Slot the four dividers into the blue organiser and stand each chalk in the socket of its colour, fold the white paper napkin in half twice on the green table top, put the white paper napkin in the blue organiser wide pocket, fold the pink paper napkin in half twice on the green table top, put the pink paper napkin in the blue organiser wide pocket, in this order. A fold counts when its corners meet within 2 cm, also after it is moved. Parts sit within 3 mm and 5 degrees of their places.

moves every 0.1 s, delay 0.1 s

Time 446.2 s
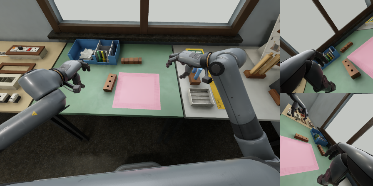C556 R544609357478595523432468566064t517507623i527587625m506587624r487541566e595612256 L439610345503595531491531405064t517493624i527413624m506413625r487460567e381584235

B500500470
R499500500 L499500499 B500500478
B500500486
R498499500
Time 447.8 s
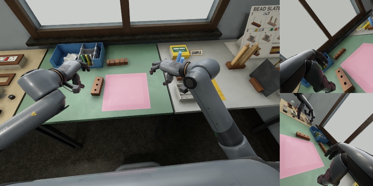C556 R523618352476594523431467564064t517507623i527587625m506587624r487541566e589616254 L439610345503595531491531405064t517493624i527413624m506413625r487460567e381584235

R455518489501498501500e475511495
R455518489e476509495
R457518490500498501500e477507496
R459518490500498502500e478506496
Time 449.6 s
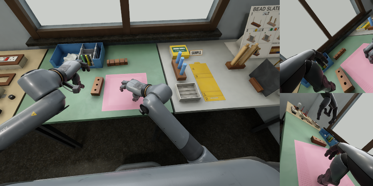C556 R488641344473593524428464560063t517508623i527587625m506587624r487541566e569623249 L439610345503595531491531405064t517493624i527413624m506413625r487460567e381584235

R505504494 L506505488505507496500
R510504487 L512509474509515491500
R515504479500499500500t501494500 L517513462513522487500
R518503474t501492500 L520515456515525484500
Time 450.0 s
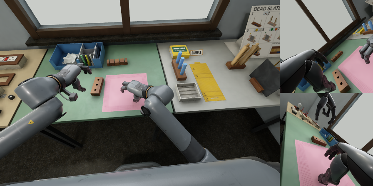C556 R490641341473593524428464560060t517511623i527587625m506587624r487541566e571623245 L442611339513592536483538409064t517493624i527413624m506413625r487460567e382584225

R518503476t501491500 L522517454515525481500
R516503481t500491500 L522520455514523480500
R512504485t500491500 L520524457513519480500
R509502489500499500500t500491500 L520528459511515481500
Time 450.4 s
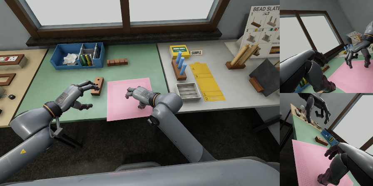C556 R496641332472593524428464559062t517509623i527587625m506587624r487541566e578621237 L452618321550575544468563430064t517493624i527413624m506413625r487460567e384578206

R507493492t500490500 L521530458511509481500
R507483494501501502500e502498491 L522532459511504481500
R515477488504505510500t500499500e505492469 L521536464514498483500
R524479479507508517500t500505500e513481445 L520539471517492486500
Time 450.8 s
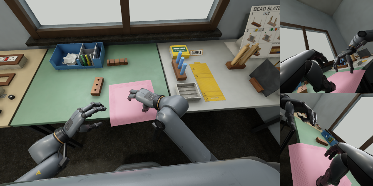C556 R500636328470592525429461559071t517500624i527587625m506587624r487541566e581618228 L463630301574546549482584449064t517493624i527413624m506413625r487460567e393588198

R531486472509511521500t500506500e520468433 L517538481519487491500
R534493471511512522500 L513534492518484496500
R534501471511512523500 L509528499515485499500
R534507471511512523500 L507521501511488500500
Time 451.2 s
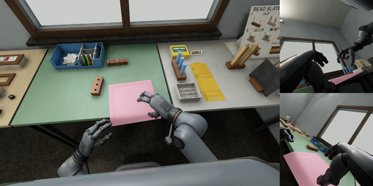C556 R510630318452578540451438561065t517505624i527587625m506587624r487541566e589607208 L468643296568523570500595469064t517493624i527413624m506413625r487460567e408602195

R534513472511511523500 L504512501506493500500
R533517473512509522500
R528524477515505519500
R519530482518501515500
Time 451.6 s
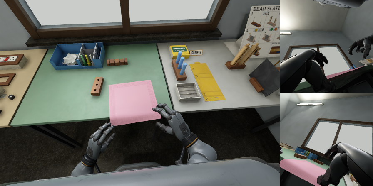C556 R524634307438551560484417554065t517506624i527587625m506587624r487541566e609589207 L470648297559514580503598480064t517493624i527413624m506413625r487460567e416608196

R507532490519497509500
R499531497518495504500
R495527501515495501500
R495520501511495500500
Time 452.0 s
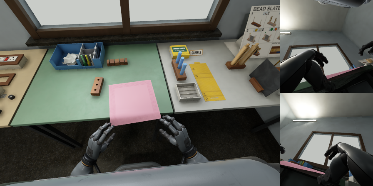C556 R529645302431523568497405530065t517506624i527587625m506587624r487541566e608598219 L470648297559515579503598480064t517493624i527413624m506413625r487460567e416608196

R497511501506497500500
hold
R500501500
hold
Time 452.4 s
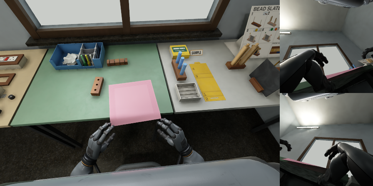C556 R527650303428516567497402519065t517506624i527587625m506587624r487541566e604604224 L470648297559515579503598480064t517493624i527413624m506413625r487460567e416608196

hold
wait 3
R501501500
hold
R500500501
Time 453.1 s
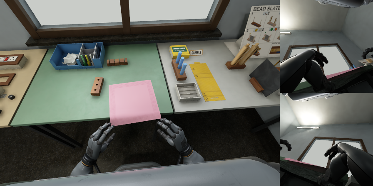C556 R528651303428516567496402520065t517506624i527587625m506587624r487541566e604604224 L470648297559515579503598480064t517493624i527413624m506413625r487460567e416608196

hold
R501493500496500500500 L499494500496500500500
R505482500490500499500 L497482499490500499500
R508470502484497497500 L496471500484502500500
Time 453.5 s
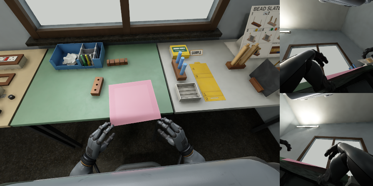C556 R528649303428519566496403524065t517506624i527587625m506587624r487541566e605603223 L469647297559518579503597476064t517493624i527413624m506413625r487460567e416607195

R507463506480492495500 L495464504479505502500
R500464516480487490500 L498464514478508507500
R490471529484485483500 L504471527481510513500
R482479538489486478500 L508479536484509518500
